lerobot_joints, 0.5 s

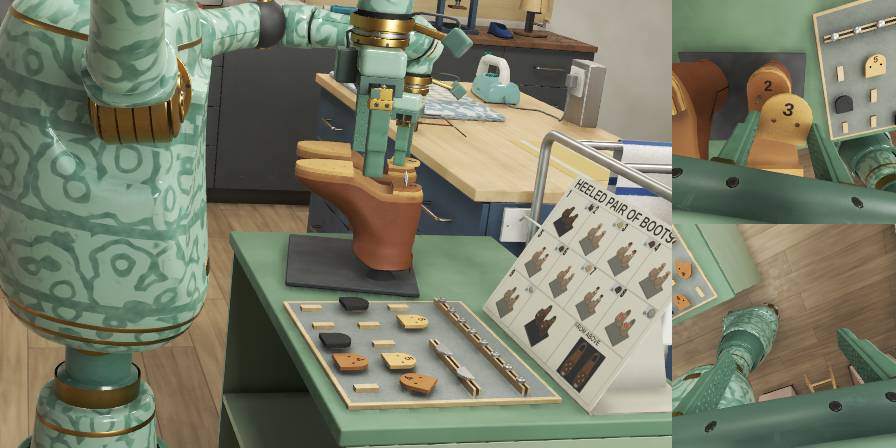R joints 13 130 10 122 164 -100 61, 319 -352 432, 0 0 -100, 0 -100 0, 110. L joints 102 65 -96 87 130 -111 42, 486 427 256, -2 -1 -100, -28 -96 1, 52. Torso joints 368. Base. Camera 160 -1557 702, 11 95 -28, 99 -8 10
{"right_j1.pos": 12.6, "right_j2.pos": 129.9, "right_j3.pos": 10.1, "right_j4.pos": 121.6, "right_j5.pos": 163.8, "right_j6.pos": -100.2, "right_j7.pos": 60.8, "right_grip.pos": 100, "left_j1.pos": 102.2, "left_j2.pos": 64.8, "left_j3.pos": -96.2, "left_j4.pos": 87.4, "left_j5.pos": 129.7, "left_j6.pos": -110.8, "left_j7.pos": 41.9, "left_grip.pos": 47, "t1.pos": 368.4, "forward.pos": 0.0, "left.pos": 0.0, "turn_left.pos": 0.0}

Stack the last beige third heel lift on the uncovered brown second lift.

{"right_j1.pos": 12.6, "right_j2.pos": 129.9, "right_j3.pos": 10.1, "right_j4.pos": 121.6, "right_j5.pos": 163.8, "right_j6.pos": -100.2, "right_j7.pos": 60.8, "right_grip.pos": 100, "left_j1.pos": 100.6, "left_j2.pos": 64.0, "left_j3.pos": -97.0, "left_j4.pos": 82.2, "left_j5.pos": 127.2, "left_j6.pos": -107.5, "left_j7.pos": 48.9, "left_grip.pos": 38, "t1.pos": 368.4, "forward.pos": 0.0, "left.pos": -0.1, "turn_left.pos": 0.0}
